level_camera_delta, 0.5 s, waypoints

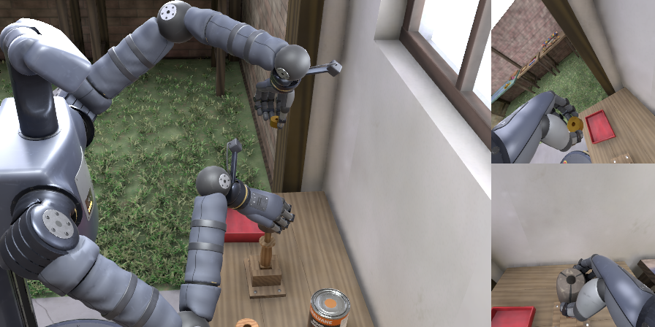R 97 891 1071, 15 82 55, 97 0 -26, 52, tips 15 12 124, 21 78 126, 4 79 126, -12 72 122, -27 74 109. L 109 710 1202, -1 100 -1, 21 0 -98, 24, tips 14 -27 124, 21 -65 125, 4 -67 125, -12 -61 122, -28 -62 110. Base. Camera 1117, 2 57 82, 100 -4 0

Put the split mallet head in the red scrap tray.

R494428522500499500485t501518498i500490499m500493499r500500500l500500500 L500499500500500500485t501488497i499507498m500504499r500500500l500500500 B500500500
